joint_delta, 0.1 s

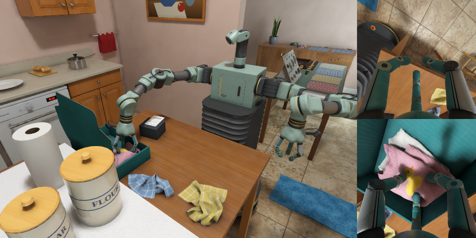R joints 101 21 -122 43 -89 78 -4, 720 -268 61, 24 0 -97, -97 0 -24, 50, tips 0 -32 147, 29 17 147, -29 16 146. L joints 107 77 -94 120 -123 123 60, 373 400 120, 0 0 -100, 51 86 0, 30, tips 0 23 146, 20 -12 146, -20 -12 147. Torso joints 253. Base. Camera 1215 463 710, -69 -53 -50, -61 80 -1

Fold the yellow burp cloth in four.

R527501496505501530475490t500505500i496497500m504498500 L488456502467506485496505t500503500i503499500m497499500 B500500500
